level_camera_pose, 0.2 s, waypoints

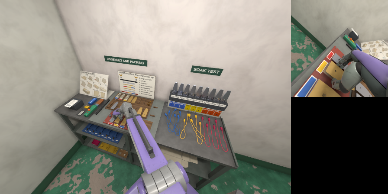R -260 763 624, 0 100 9, -95 -2 31, 39, tips 15 19 122, 24 74 123, 7 74 123, -8 30 74, -18 31 67. Base. Camera 1618, 0 62 78, 100 0 0
R435691406500600509405498531039t500500500i500500500m500500500r500500500l500500500 B500500500

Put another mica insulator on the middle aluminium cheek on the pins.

R435692406500600509405498531035t500503500i500499500m500499499l501500500
